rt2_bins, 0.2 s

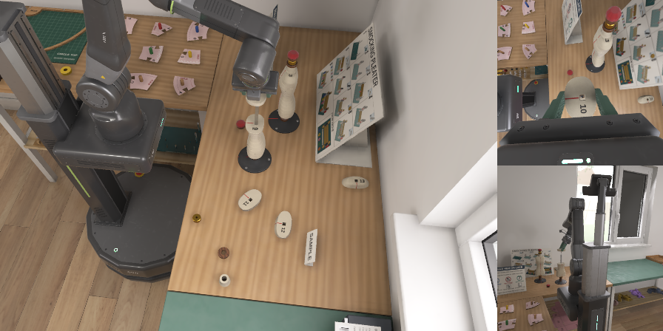R 494 -5 329, 1 47 -88, 100 -2 0, 56. Base. Camera 541 -737 1096, -5 54 -84, 99 11 1

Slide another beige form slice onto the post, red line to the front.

0 128 128 124 128 128 128 151 128 128 128
